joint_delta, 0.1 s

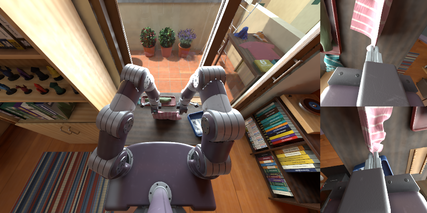R joints -4 29 37 93 1 20 -86, 424 -162 158, -1 0 -100, 100 0 -1, 3. L joints -22 44 14 101 -1 20 -67, 427 38 155, 1 0 -100, -100 0 -1, 2. Torso joints 831. Base. Head 0 57. Camera 13 -1 893, 54 0 -84, 0 -100 0

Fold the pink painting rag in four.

R498495525523500457502501 L490499521522496459514501 B500500500 E499500
